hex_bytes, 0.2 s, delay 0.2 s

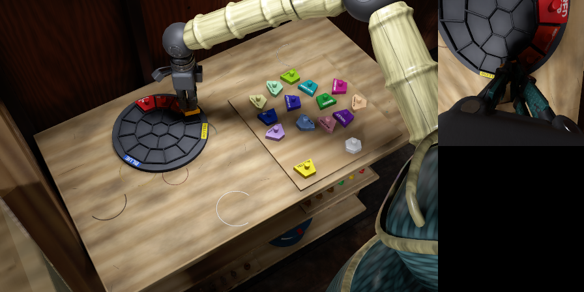R -127 1098 951, 0 100 0, 5 0 100, 10. Base. Camera 1188, -3 81 58, 100 4 0

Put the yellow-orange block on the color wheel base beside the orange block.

7F780088C800800800FFF800800800
